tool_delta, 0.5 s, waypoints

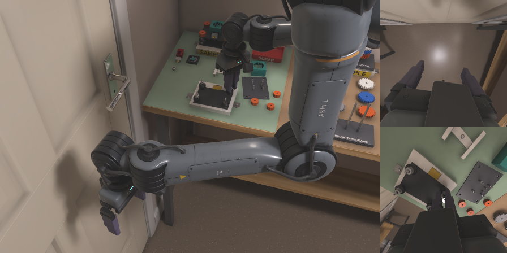R 128 800 943, 0 100 0, 84 0 54, 11. L -146 782 474, 0 100 0, 47 0 88, 94. Base. Camera 852, 0 72 69, 100 0 0

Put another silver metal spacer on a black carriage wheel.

R500500502500500500516 L500500500
